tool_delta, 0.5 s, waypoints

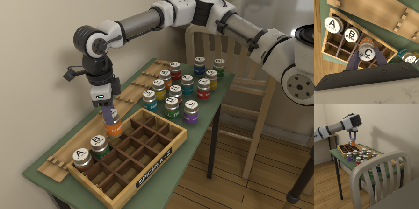R -167 438 517, 0 100 0, -8 0 100, 43. Base. Camera 585, -4 62 78, 100 7 0

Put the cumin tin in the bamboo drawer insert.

R500500547500500500491 B500500500
